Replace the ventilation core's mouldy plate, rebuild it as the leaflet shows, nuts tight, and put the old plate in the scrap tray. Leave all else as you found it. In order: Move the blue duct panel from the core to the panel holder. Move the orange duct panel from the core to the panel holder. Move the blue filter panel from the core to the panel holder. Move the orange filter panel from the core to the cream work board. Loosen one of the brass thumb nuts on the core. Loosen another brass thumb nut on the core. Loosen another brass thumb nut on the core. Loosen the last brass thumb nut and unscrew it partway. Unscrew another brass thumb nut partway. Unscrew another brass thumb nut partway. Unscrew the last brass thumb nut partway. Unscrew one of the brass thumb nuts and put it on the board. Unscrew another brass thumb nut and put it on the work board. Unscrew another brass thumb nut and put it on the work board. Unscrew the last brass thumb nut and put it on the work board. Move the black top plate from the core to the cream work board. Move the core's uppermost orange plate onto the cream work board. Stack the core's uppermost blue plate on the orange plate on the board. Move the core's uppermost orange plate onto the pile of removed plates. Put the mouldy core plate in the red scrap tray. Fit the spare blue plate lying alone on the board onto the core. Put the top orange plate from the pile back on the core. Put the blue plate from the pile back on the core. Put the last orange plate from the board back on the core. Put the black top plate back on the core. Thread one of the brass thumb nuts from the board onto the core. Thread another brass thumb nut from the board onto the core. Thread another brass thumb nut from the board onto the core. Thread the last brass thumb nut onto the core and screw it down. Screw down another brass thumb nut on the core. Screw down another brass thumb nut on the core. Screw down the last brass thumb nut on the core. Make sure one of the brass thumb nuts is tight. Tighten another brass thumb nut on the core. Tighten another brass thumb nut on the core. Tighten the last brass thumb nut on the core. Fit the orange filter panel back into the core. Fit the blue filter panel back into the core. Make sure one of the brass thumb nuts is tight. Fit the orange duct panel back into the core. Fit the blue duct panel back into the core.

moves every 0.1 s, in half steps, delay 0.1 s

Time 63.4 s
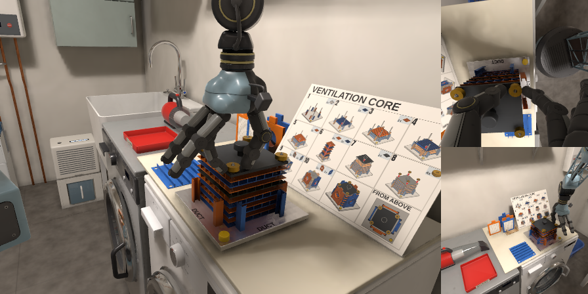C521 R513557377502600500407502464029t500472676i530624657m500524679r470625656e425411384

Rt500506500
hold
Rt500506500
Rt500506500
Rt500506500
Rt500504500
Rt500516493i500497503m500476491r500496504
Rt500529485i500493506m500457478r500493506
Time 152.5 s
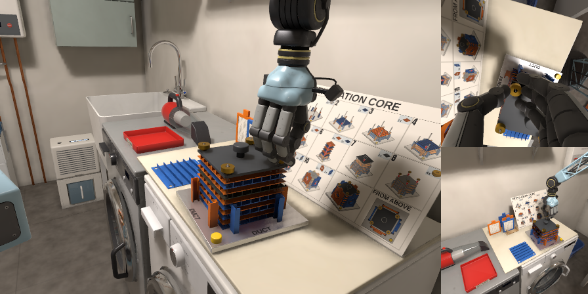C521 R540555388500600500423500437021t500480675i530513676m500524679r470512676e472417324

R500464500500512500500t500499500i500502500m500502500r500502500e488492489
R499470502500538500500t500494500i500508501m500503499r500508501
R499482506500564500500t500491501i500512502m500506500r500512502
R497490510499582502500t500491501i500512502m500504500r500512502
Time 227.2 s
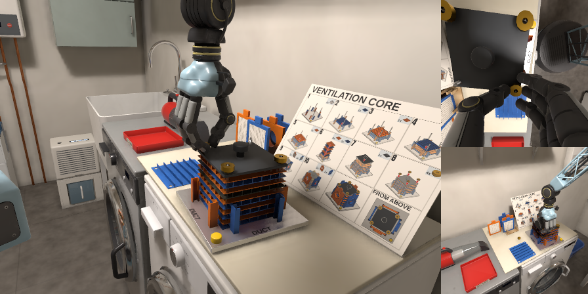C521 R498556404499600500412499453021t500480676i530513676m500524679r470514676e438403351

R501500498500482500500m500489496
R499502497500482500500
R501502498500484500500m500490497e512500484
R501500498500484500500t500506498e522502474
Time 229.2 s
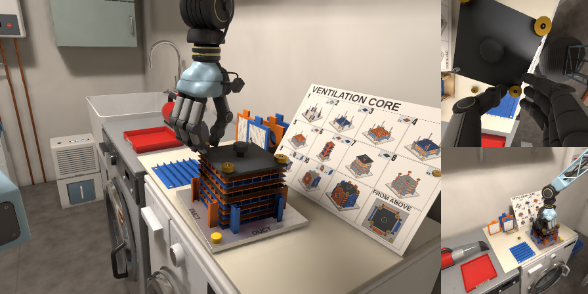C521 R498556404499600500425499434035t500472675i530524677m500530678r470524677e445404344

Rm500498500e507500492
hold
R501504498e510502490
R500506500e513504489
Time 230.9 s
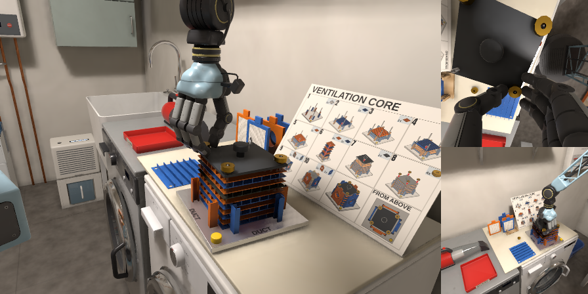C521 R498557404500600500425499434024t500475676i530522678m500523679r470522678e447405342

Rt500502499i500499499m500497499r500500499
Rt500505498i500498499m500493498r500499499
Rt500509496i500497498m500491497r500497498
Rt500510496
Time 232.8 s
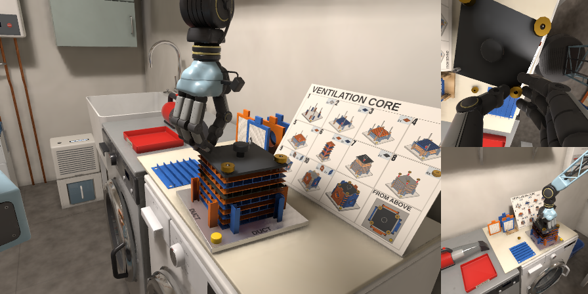C521 R498556404499600500425499434021t500480674i530514676m500524679r470515676e447404341

R500472500500502500500
R496468507500514500500
R491472516500528500500
R483480534500546500500
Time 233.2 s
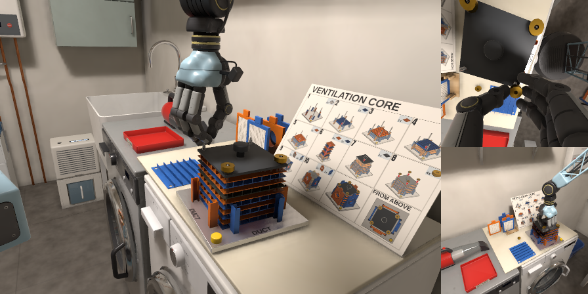C521 R497550405500600500420500440021t500480674i530514676m500524679r470515676e443403340

R472492548500560500500
R470506556500566500500
R471514555500566500500
R472518553500568500500
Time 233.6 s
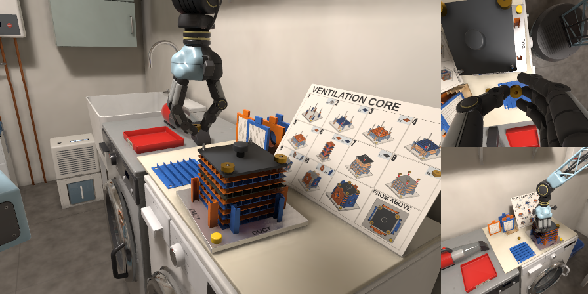C521 R492549416500600500402500479021t500480674i530514676m500524679r470515676e440403345

R471522555500570500500t500507498m500488496
R471526555500570500500
R472528553502570501500
R471528555502570501500
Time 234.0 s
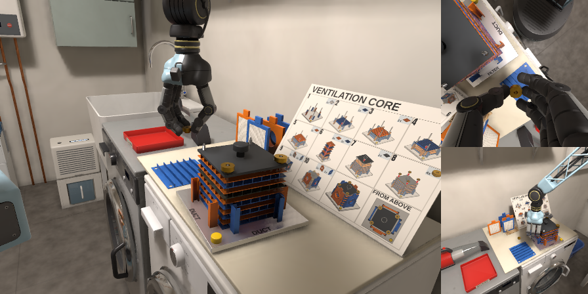C521 R486555427500600499405500531021t500480675i530514676m500524679r470515676e442405355

R471530555500572500500
R470532556500574500500
R468532555500574500500
R471532555500574500500
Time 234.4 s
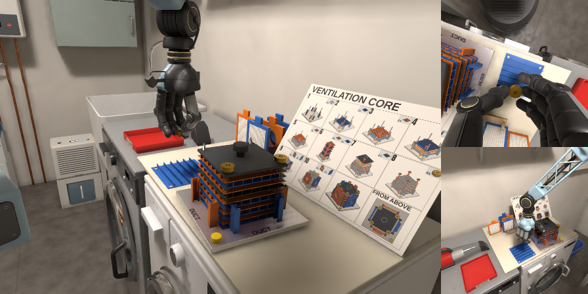C521 R479561439499600499435500576021t500480675i530514676m500524679r470515676e442408366

R470534556500576500500
R470536556501578498500
R469536558501578498500
R467538557502580501500
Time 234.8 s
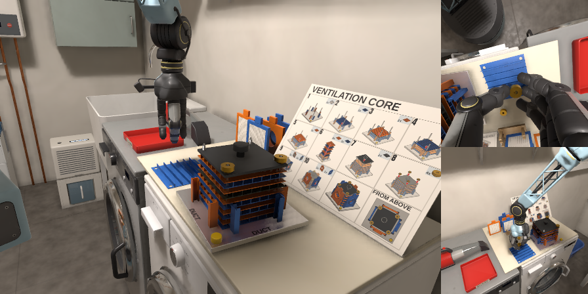C521 R473569451500600499486501599021t500480675i530514676m500524679r470515676e440413379

R468538560502582501500
R469542558501582498500
R469544554501580498500
R475544543500572500500
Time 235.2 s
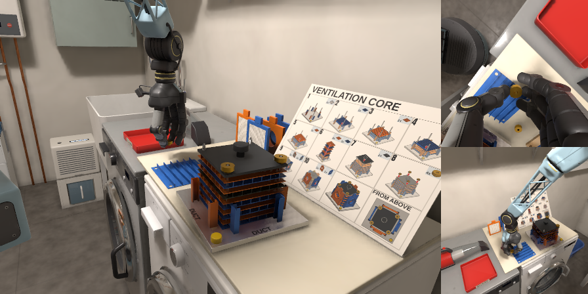C521 R466578463500600500545501589021t500480675i530514676m500524679r470515676e434419394

R485542530500558500500
R493538517501536498500
R497534505501514498500
R498522499m500487496r500499500
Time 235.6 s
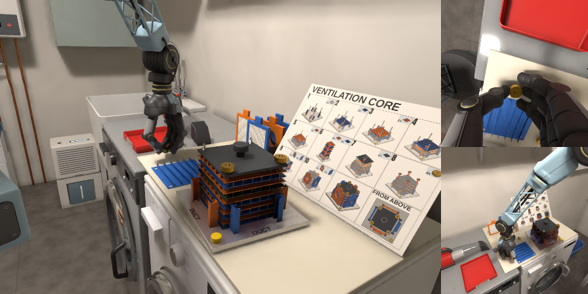C521 R463587469500600499574501567021t500480675i530514676m500524679r470515676e429426405

R499508497502500501500
hold
R500498500
hold
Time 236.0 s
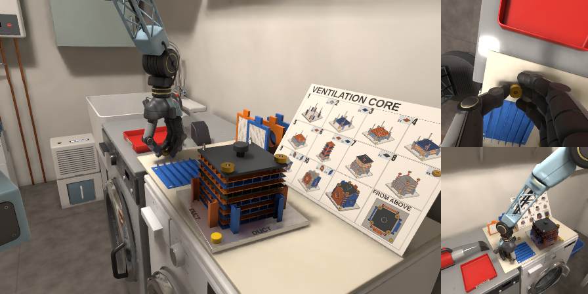C521 R462589469499600500574500567021t500480675i530514676m500524679r470514676e430427406

hold
hold
R501502498
R500508500
R500510500
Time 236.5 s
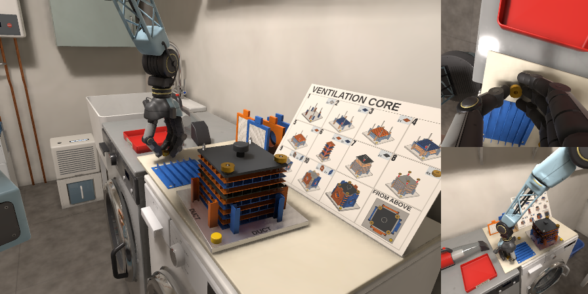C521 R463589469499600500574500567021t500480675i530514676m500524679r470514676e430428407

R500508500
R500508500
R500510500
R500510500
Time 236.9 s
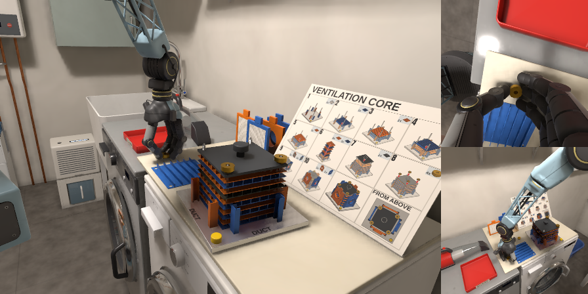C521 R463591469499600500574501567021t500480675i530514676m500524679r470514676e431429408

R500500500
hold
hold
hold
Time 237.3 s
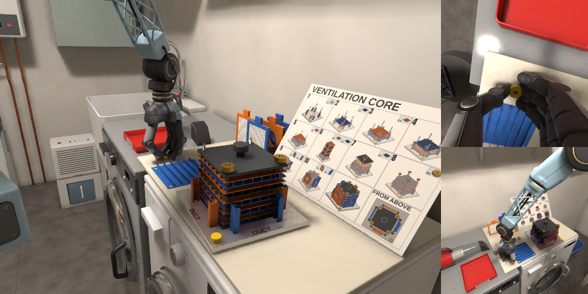C521 R463592469500600500574500567021t500479675i530514676m500523678r470514676e431429408

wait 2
Rt500507498
Rt500503499m500494498
Rt500499500m500500501
Ri500501500m500501500r500501500
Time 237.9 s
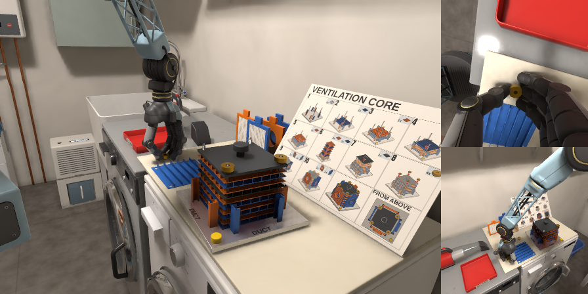C521 R463592469499600500574500567021t500479675i530514676m500524679r470514676e431429408

R501500498
Rt500500499i500502500m500502500r500502500
Rt500499500i500503500m500502500r500503500
R500500500t500495500i500507501m500506500r500507501
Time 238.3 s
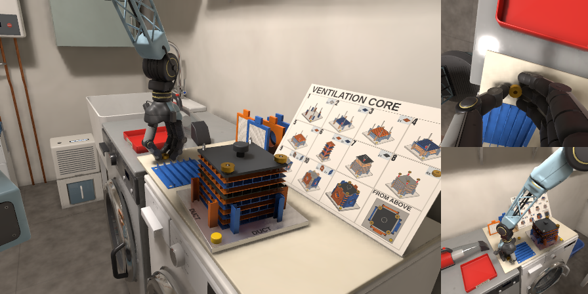C521 R463592469499600500574500567024t500477675i530515676m500525679r470515676e431429408

Rt500492500i500510501m500507499r500510501
Rt500494500i500509501m500507499r500509501
Ri500506501m500503500r500506501
Rt500499501i500503501m500498501
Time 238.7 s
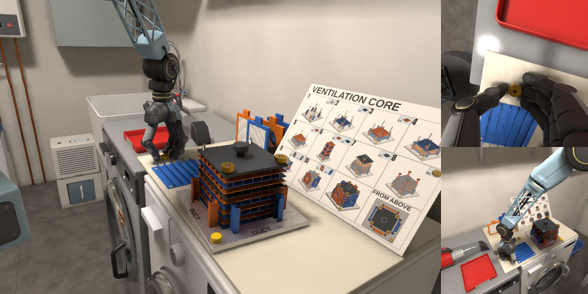C521 R463592469499600500574500567037t500471675i530525677m500532678r470525677e431429408

Ri500502501m500496501
R500488500m500496500
R498470499i500501500m500496499r500501500
R502456492500514500500m500498499
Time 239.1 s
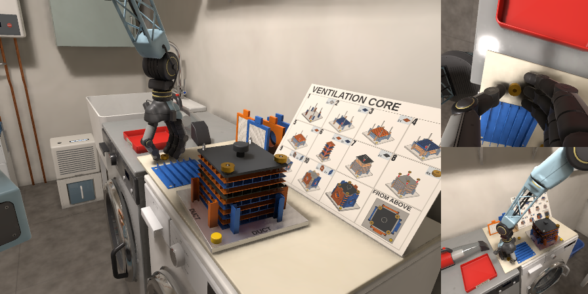C521 R463590469499600500574500567035t500470676i530527678m500528679r470527678e431429408

R509454480500534500500
R518454464500552500500
R526450451500566500500m500501500
R533446436500578500500
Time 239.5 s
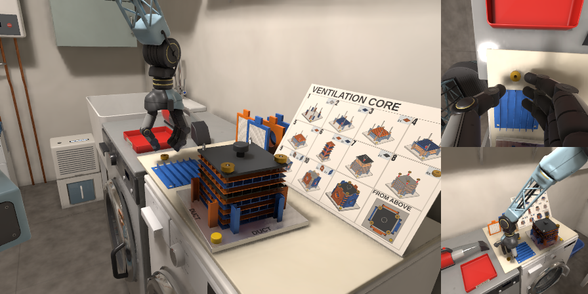C521 R465580464500600501590500543033t500470676i530527678m500527678r470527678e427422402

R537444424499588502500
R540444419497594501500
R541444417497594501500
R541446417498594499500
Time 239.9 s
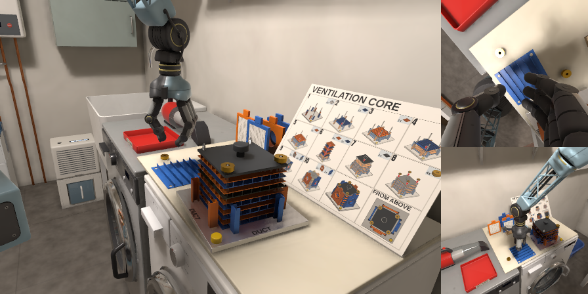C521 R473568448500600501598500478034t500470676i530527678m500528678r470527678e421414391

R543446418498594499500
R543446418498594499500
R541446417497594501500
R544448417499594502500
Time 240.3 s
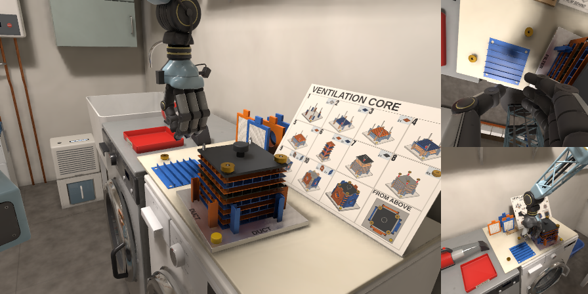C521 R482556430500600501560501420034t500470676i530528678m500528678r470527678e416407380

R546454413497594501500
R548464410497592501500
R547476407497592501500
R548486405498594499500
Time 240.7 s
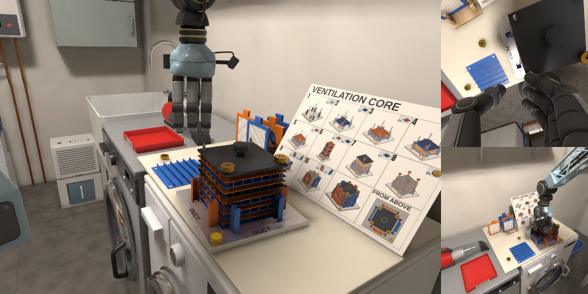C521 R492547412500600501494501400034t500470676i530528678m500528678r470527678e413403371

R550492406498594499500
R549496408497590501500e503506518
R545500410497586501500
R541506422497578501500
